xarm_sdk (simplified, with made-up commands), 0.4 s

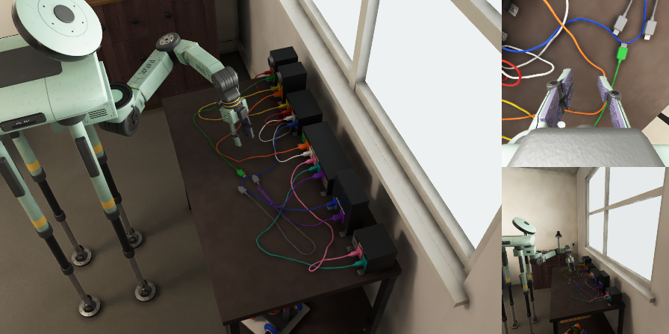R 623 -132 86, 14 -22 -96, -85 -53 0, 44. Base. Camera 262 -1377 1483, 19 61 -77, 94 -33 -3
arm.set_servo_cartesian([622.7, -131.7, 86.1, -179.9, -15.2, -58.1])
arm.set_gripper_position(311)
base.move(0.0, 0.0, 0.0)

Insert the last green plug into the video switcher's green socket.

arm.set_servo_cartesian([579.6, -205.1, 81.9, -180.3, -15.1, -67.6])
